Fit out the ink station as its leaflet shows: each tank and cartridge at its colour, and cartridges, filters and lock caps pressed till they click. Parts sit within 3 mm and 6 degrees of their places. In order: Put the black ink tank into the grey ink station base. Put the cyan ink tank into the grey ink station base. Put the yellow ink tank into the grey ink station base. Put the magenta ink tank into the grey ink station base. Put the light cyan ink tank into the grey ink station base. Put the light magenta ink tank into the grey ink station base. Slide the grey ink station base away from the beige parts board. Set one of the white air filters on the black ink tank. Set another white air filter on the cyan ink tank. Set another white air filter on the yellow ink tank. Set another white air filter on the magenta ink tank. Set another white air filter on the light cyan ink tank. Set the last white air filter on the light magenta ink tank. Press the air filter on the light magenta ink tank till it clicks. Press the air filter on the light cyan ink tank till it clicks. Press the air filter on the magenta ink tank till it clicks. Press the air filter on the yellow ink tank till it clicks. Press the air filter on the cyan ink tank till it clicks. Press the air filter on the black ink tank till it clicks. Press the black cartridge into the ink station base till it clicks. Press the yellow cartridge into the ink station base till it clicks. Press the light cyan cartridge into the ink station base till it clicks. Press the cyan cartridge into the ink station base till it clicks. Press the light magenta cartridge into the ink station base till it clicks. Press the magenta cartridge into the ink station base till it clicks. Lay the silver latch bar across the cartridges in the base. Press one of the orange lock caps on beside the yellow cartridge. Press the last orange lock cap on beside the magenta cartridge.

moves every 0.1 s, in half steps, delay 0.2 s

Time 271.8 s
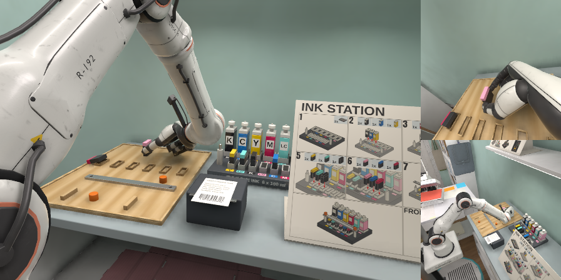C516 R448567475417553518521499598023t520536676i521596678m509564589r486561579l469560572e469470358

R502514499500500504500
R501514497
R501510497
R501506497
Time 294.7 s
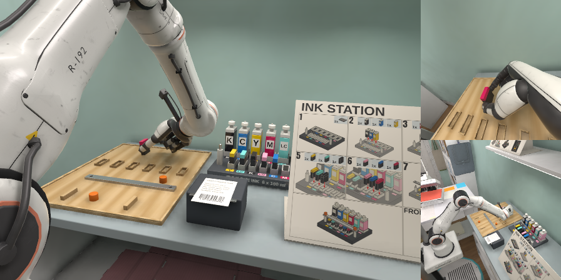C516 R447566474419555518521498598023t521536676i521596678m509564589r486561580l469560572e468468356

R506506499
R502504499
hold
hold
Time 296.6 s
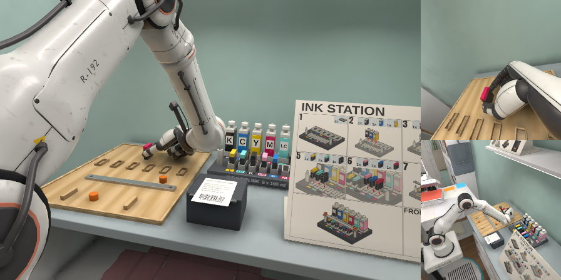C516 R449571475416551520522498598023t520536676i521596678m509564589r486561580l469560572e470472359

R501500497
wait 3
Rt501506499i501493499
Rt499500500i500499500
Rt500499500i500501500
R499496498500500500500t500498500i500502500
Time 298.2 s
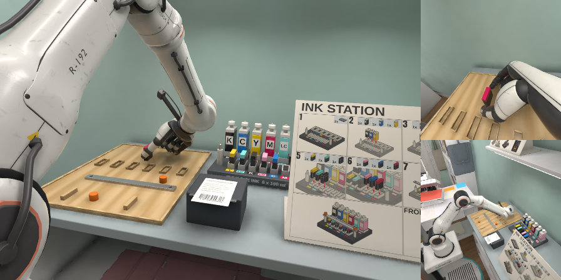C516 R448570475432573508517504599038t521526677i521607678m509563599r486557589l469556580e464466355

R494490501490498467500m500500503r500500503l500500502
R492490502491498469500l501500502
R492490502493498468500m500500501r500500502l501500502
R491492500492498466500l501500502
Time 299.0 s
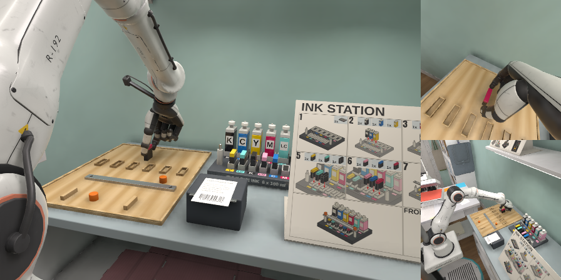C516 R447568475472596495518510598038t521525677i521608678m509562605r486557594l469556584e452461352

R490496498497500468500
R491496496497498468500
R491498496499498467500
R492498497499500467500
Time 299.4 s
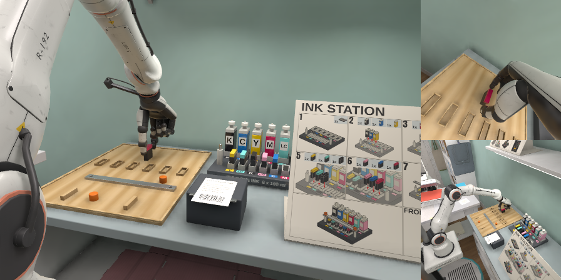C516 R446568475495600493520508598038t521525677i521608678m509562605r486557594l470555585e446460351

R489498496501498466500
R491500496501498466500
R493500495500498473500
R496500497499498480500
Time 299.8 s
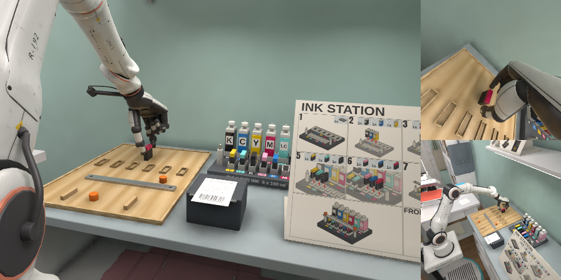C516 R446567475516598494521502598038t521525677i521608678m509562605r486557594l470555585e441460351

hold
hold
hold
hold
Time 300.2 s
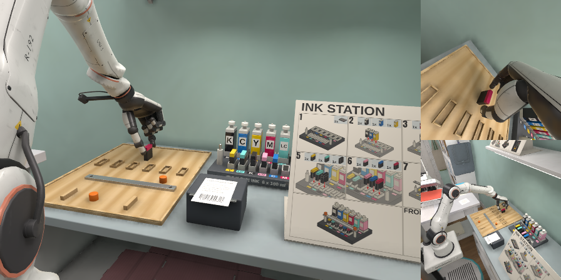C516 R445567475528596494520500598038t521525677i521608678m509562605r486557594l470555585e438461352

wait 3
R503498496
hold
R503498496
hold
hold
R501500497t500503500i500497500
R501502497502498499500t500505500i500494500
R503502496t500505500
R503502496t500505500i500494500
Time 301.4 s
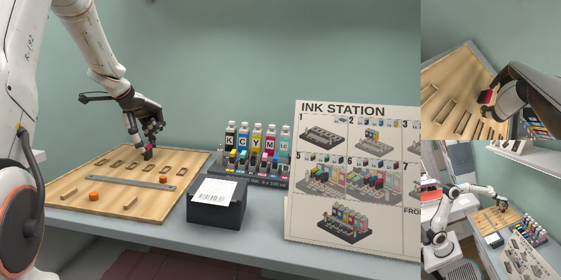C516 R446567475528596494520500598037t521526677i521607678m509562605r486557594l470555585e438461352

R501500497t500504500i500494500
Rt500504500i500494500
Rt500504500i500494500
R501494497t500504500i500494500
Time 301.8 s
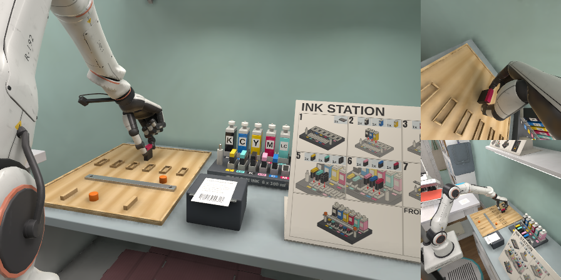C516 R446568475528596495519500598028t521532677i522600678m509561605r486557594l470555585e438461352

R503476496t500499500i500498500
R511456495t500503499i500495498m500500499r500500499l501500499
R534452487t500508498i500492497m500500496r500500496l501501496
R561462478500502500500t501511498i501490498m500500495
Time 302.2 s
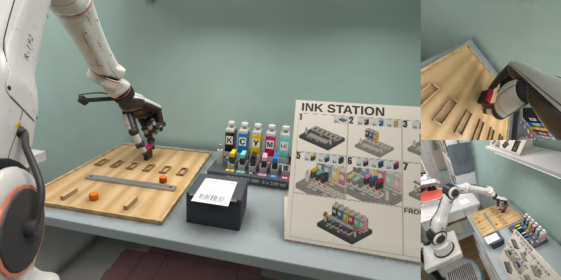C516 R446567475528596495519500598024t521534677i522597679m509562605r486557594l470555585e438460351

R587466472m500500495r500500496l501501496
R598464468498502501500m500500495r500500496l501501496
R601462464498504501500i501491498m500500496r500500496
R601462464m500500496r499501496l500501497
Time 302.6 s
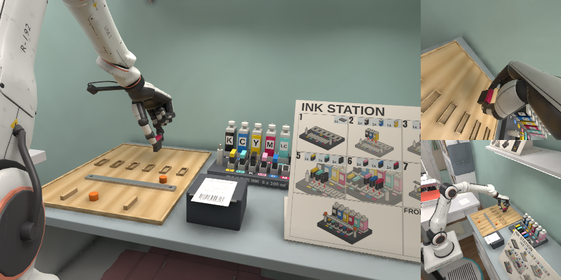C516 R460557470528596495520499598023t521535676i522595678m509562600r486557589l470556580e444454343

R601462464500502500500m500500496r499501496l500500497
R601462464500504500500m500500496r500501496l500501497
R601462464m500500496r500501496l500501497
R601464464m500501496l500501497
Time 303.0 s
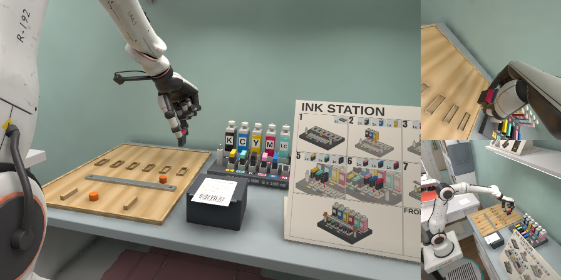C516 R482549462528596494522500598023t521535676i522595678m509562594r486558584l470557576e451450336

R603468464499504498500r499502498l500501498
R604474463
R604488463499504498500m500501499r499502499
R605500464
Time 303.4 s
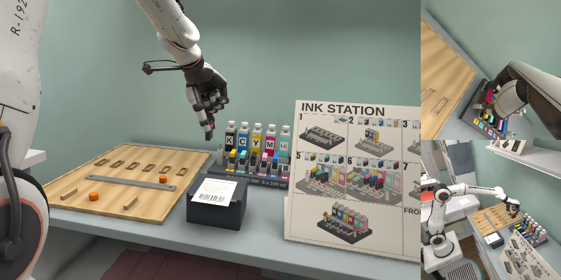C516 R501543456527596494524500597023t521535676i522595678m509563590r486559581l469559573e454449332

R605508464499504498500
R604508463
R603508464500502500500
R603510464500504500500
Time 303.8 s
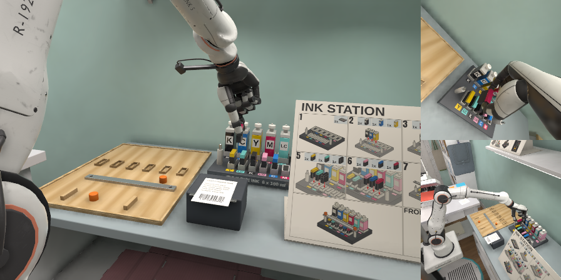C516 R527543447527596492526500597024t521535676i522595678m509564589r485560580l469559573e463450330

R593514466
R579522471501502497500
R557536480
R536548486
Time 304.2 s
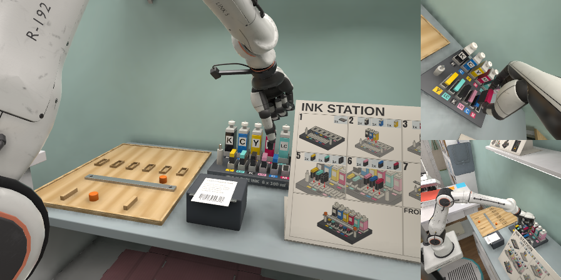C516 R548546440527596492528501596024t521535676i522595678m509564589r485560580l469559573e470452332

R516544492
R506530495
R503514496
hold
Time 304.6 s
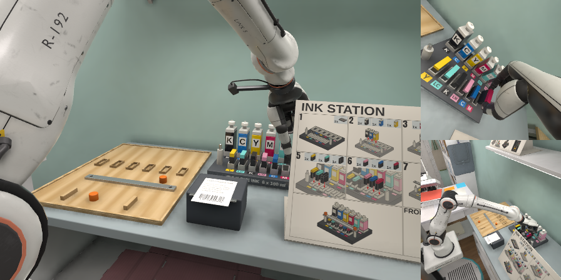C516 R555555437527596492528500596024t521535676i522595678m509564589r485560580l469559573e474455334

hold
hold
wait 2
R497498499
R496498500
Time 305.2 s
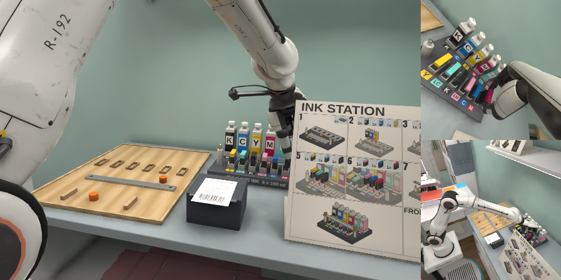C516 R556557437528596492528500596024t521535676i522595678m509564589r485560580l469559573e474455334

hold
hold
hold
R500502500500504504500t502518496i502484495m500500502r500501501l501500501
R504504503500506509500t503529492i504473491r500500501
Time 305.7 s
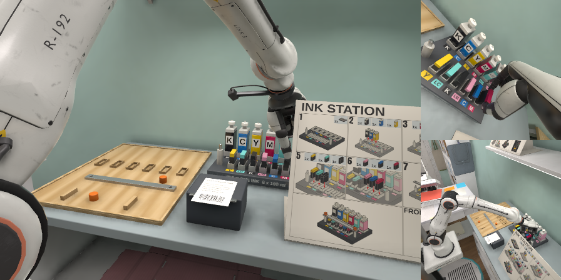C516 R555557437528596492528500596024t521535676i522595678m509564589r485560580l469559573e474455334

R504504503t503532491i504470490m500500501r500501500
R502504499t503533490i504470490m500500499l500500499
R499506498r500501498
R499510498
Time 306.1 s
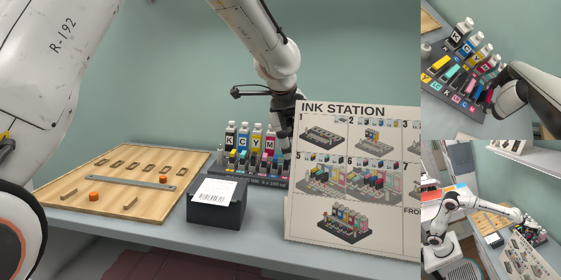C516 R556558438524597491530501595022t522535676i521594678m509564590r486561581l469559574e476456336

R498514496
R496518497
R496524497
R496528497
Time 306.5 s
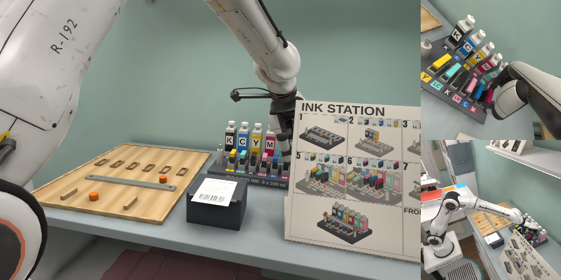C516 R556560438524597491530501595022t521535676i521594677m509564589r486561580l469559572e476456336

hold
R496512497
hold
hold
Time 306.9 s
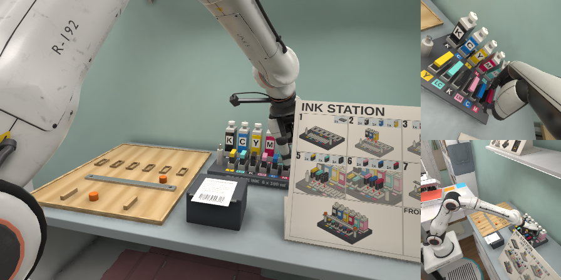C516 R556562438524597491530501595022t520535676i521594677m509564589r486561580l469559572e476457336

hold
R496514497t505539487i506465487
R495518498t506540486i507463486
R494522496t506541486
R494526496t506540487
R492528497i503461485
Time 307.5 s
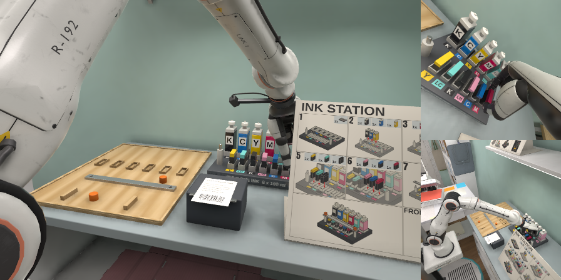C516 R556562438524597492531501595021t520536676i524594678m509564589r486561580l469559572e476457336

R491530496
hold
R495522496
hold
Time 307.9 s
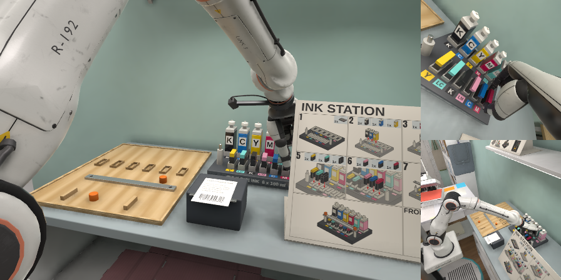C516 R555563438525597492531500595022t519536676i521594677m509564589r486561579l469559572e476457337

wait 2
R496516497
R499508498
R500502500
R500498500
R500496500
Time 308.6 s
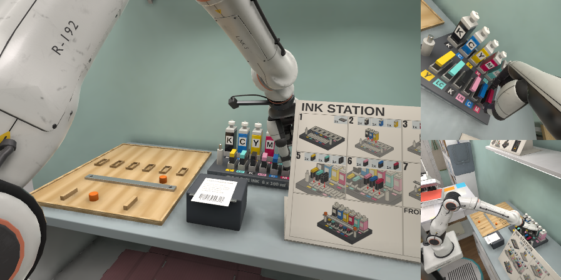C516 R555563438524597492531501595022t519536676i521594677m509564589r486561579l469559572e476457337

R500494500
hold
hold
R500494500500500500500
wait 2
R499496498t502521495i503480495
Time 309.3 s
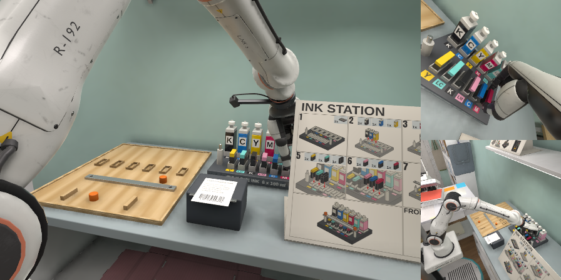C516 R555563438524597491530501595022t520535676i522594678m509563589r486561579l469559572e477457337

R499498498t499500500i500499500
Rt500499500i500501500
Rt500499500i500501500
Rt500499500i500502500
R499494498t500498500i500502500
R499474498t501493500i500509500m500499506r500497504l501498503
R495450498i500509500m500498510r500495505l501497505
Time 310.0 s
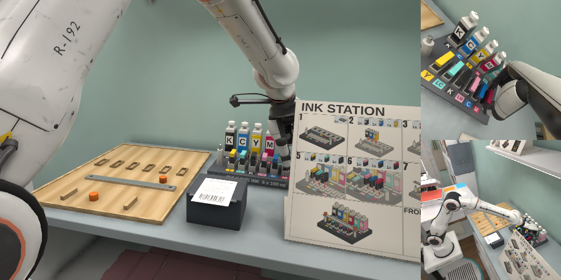C516 R555563438524597491530501595027t520532677i522596678m509563589r486561579l469559572e477457337

R478436496t501496500m500498511r500498508l501497508
R461436493m500500508r500499505
R454438494m500500506r500500504
R457444495r500500503l501500502
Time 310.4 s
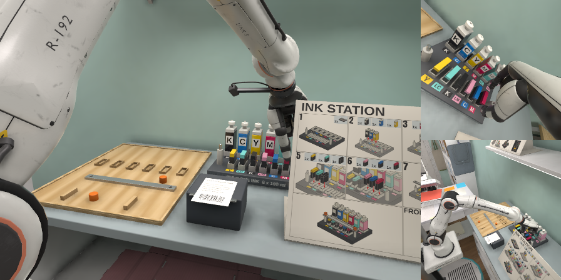C516 R552552438524597491530501595036t521526677i522605678m509561600r486557587l469556579e472453332

R464454496r500500503l501500502
R473466496r500500503l501500503
R487482496m500501501r500500503
Rr500500503l500500502
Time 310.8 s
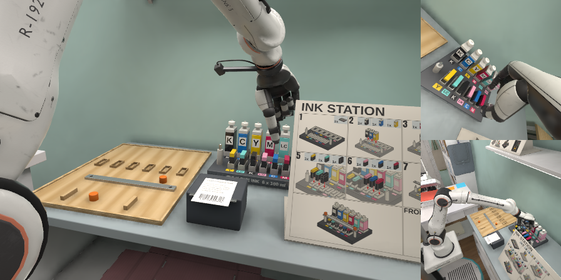C516 R544541437524597491530501595036t521526677i522606678m509561605r486557591l470556582e466449328

hold
R499498498
hold
Rt500496501i499507501
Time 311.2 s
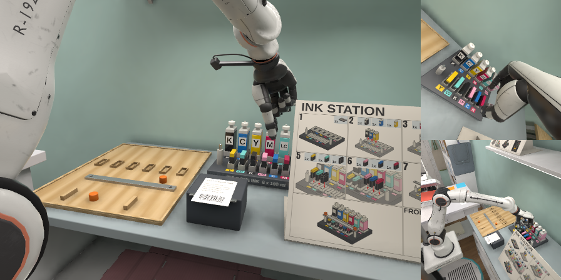C516 R543540437524597491530501595037t521526677i522606678m509562605r486557594l470556585e466449327

Rt500484502i499519502
Rt500469501i499533500
Rt501465498i501532498
Rt501474496i501522496
hold
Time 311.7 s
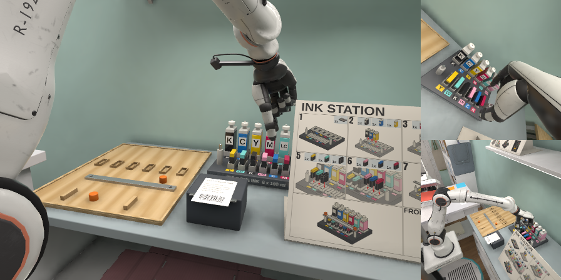C516 R543540437524597491530501595063t521510679i520626680m509562606r486557594l470556585e466449327

Rt500496499i500504499
hold
hold
hold
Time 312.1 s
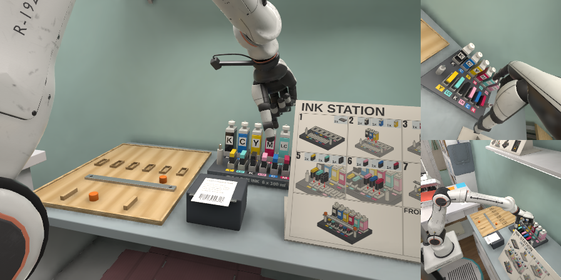C516 R543540437524597491530502595100t522484675i521648676m509562606r486557594l470556585e466449327

R494492496t500507501i500497501
R485486497501500502500t500511501i500492502
R475488495t500513501i500489502
R468494494501500502500t500513500i500489501
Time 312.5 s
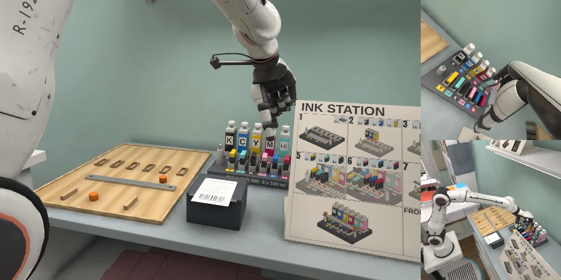C516 R542539436523597491530501595091t522491676i521645677m509562606r486557594l470556585e465449327

R456502493501498502500t500512500i500488500
R448508491500498504500t500512500i500489500
R441510490t500514500i500489500
R435514491503498505500t500513500i500489500
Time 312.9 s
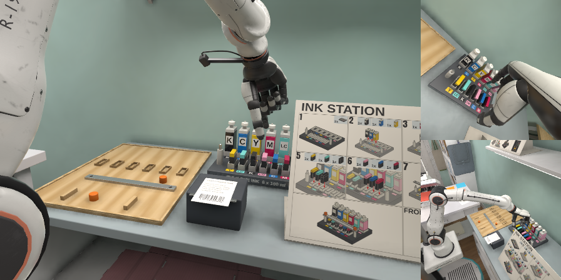C516 R533540435522597492530501596068t522507677i521629678m509562606r486557594l470556585e461447323

R432514490503498505500t500510498i500490500
R434514489501498506500t500508494i500489497
R432514490501500506500t500509486i500489489
R434514489501500506500t501508484i501488482
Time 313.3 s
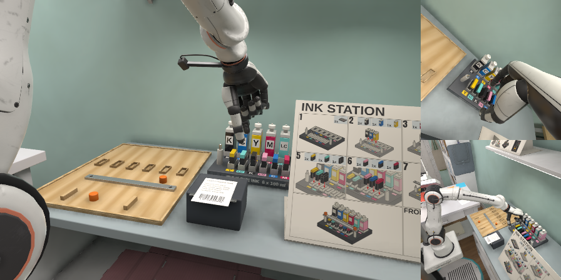C516 R518543434519598494528501596046t522521674i521615678m509562606r486557594l470556585e456444318

R434514489501498506500t500503492i502489482
R434516489501498506500t501505491i502490489
R435518491501498506500t502509494i501497496
R435518491t501505494i500497499
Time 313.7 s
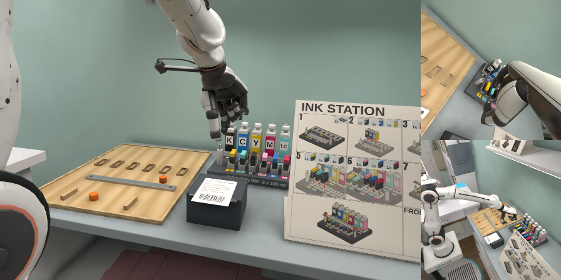C516 R503547432515599495528501596030t523529660i523599657m509562606r486557594l470556585e452443314

R436518490502498504500i500497500
R436520490503498505500t500499500
R436524490501498506500t500501500
R435524491501498506500t500502500
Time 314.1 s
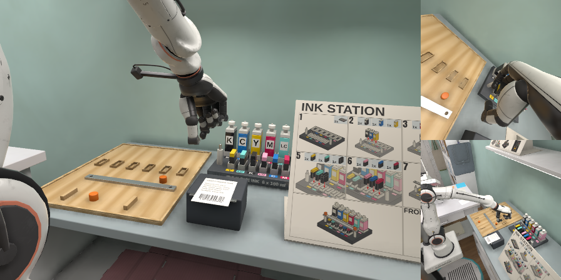C516 R489551430513599496527500596023t524534654i524595657m509562606r486557594l470556585e449442311

R436524490501500506500t500505499i500496499m500500498r500500498l501500499
R436524490501500506500t500503500i500499500m500499500r499500500l501500500
R436524490501498506500t500503500i500497499m500500499r500500499l500500499
R435524491501498506500t500500501i500502500m500500501r500500501l500500501
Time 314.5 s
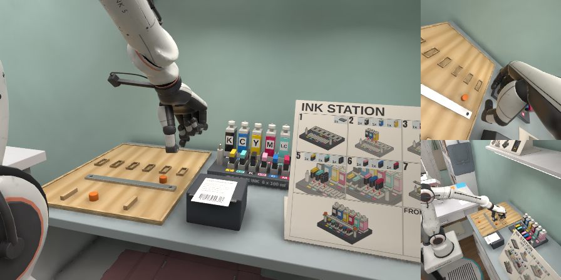C516 R475557429509600497526500597018t524538654i524593656m509562604r486557593l470556584e447442309

R437522491503498505500
R436524490501498506500
R436524490501498506500
R437524491501498506500
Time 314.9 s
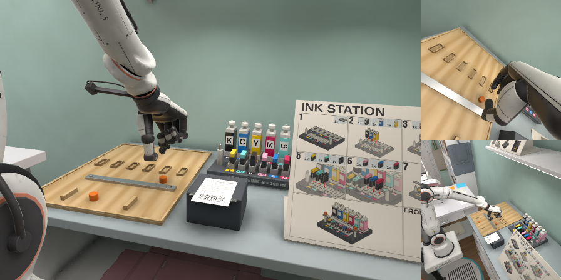C516 R461562427506600498525500597019t524539655i524595656m509562605r486557594l470556585e446442308

R439524491
R444524491503500505500
R456526493
R470530495500498504500
